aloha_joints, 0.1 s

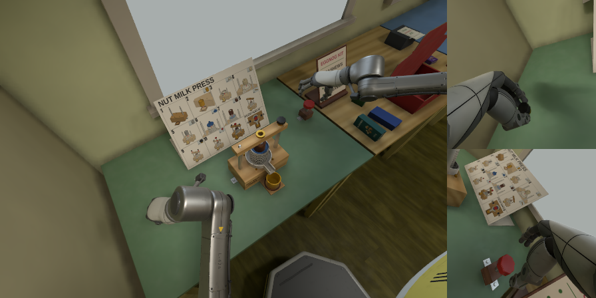R joints 39 60 -62 94 39 -24 20, 713 -310 127, 28 -3 -96, 75 63 20, 76, tips 11 5 134, 26 97 136, 7 97 136, -11 43 71. L joints 5 30 -17 117 -6 -101 71, 521 399 123, 0 1 -100, -63 -78 -1, 21, tips 15 -29 134, 26 -66 135, 6 -67 136, -11 -47 60. Torso joints 888. Base. Camera 238 307 789, 53 -20 -83, -46 -89 -7
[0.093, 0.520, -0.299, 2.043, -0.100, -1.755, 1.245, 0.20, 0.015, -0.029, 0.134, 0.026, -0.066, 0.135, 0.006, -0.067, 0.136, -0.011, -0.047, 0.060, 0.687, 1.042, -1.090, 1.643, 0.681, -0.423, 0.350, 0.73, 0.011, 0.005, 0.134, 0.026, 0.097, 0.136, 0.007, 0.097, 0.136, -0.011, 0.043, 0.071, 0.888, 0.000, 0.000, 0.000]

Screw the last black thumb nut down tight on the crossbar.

[0.173, 0.493, -0.362, 2.101, -0.089, -1.850, 1.212, 0.06, 0.016, -0.053, 0.126, 0.024, -0.056, 0.132, 0.006, -0.054, 0.131, -0.011, -0.047, 0.060, 0.688, 1.044, -1.090, 1.646, 0.682, -0.424, 0.351, 0.73, 0.011, 0.005, 0.134, 0.026, 0.097, 0.136, 0.007, 0.097, 0.136, -0.011, 0.043, 0.071, 0.887, 0.000, 0.000, 0.000]
